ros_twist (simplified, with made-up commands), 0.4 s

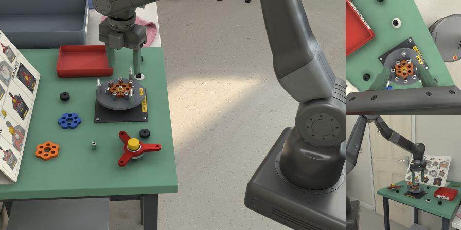R 579 35 954, 0 -1 -100, -99 -15 1, 63. Base. Camera -82 912 1705, 38 -66 -64, -85 -52 3

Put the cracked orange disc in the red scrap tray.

twist: {linear: {x: -0.001, y: 0.005, z: -0.055}, angular: {x: -0.01, y: -0.01, z: -0.02}}
gripper: {position: 0.063}
cmd_vel: {linear: {x: 0.000, y: 0.000}, angular: {z: 0.000}}
